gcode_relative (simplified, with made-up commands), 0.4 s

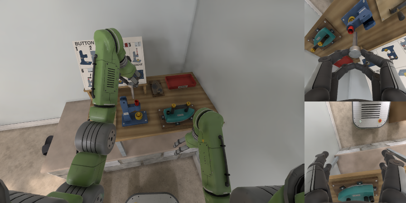R 335 -197 99, 0 0 -100, 0 100 0, 126, tips 18 -74 147, 18 74 147, -18 74 147, -18 -74 147. L 615 83 299, 34 -18 -93, 48 88 1, 22, tips 19 18 145, 18 -20 146, -18 -5 141, -18 5 140. Base. Camera 111 -3 713, 66 -2 -75, -3 -100 0

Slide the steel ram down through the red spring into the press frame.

T1 G91 G1 X-0.3 Y-0.3 Z0.1
T2 G91 G1 X-8.7 Y-13.5 Z-3.1 A0.4 B0.3 C-2.4 S7.5
